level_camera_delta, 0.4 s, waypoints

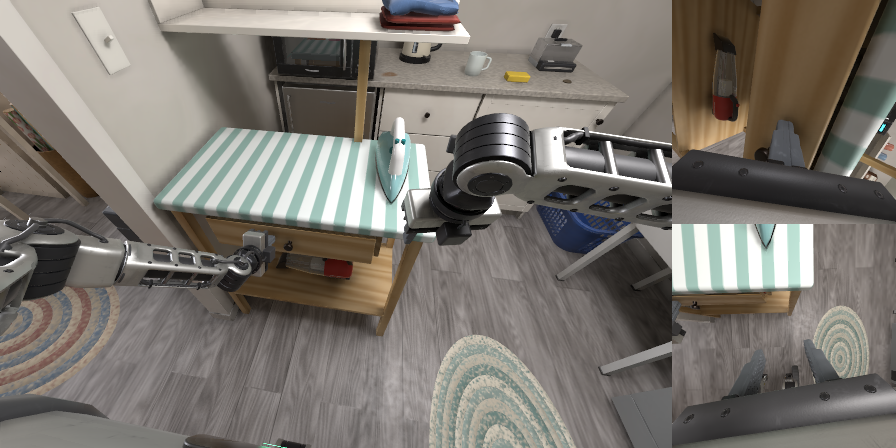R 156 337 270, 4 95 30, 100 -5 3, 54. L -192 583 451, 14 52 84, 9 -85 52, 0. Base. Head 9 49. Camera 1355, 0 75 66, 100 0 0

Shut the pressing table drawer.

R500500500 L501501505500500500501
